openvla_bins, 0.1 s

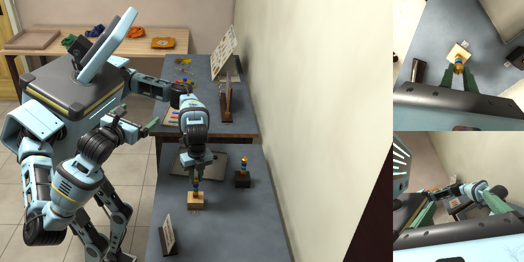R -177 -51 1052, 41 -45 79, 90 36 -26, 110. L -2 182 1289, -1 83 56, 92 -21 33, 23. Base. Camera 1014, 1 -83 -56

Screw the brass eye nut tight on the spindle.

128 128 128 128 128 128 255 127 128 128 128 112 117 83 128 128 128
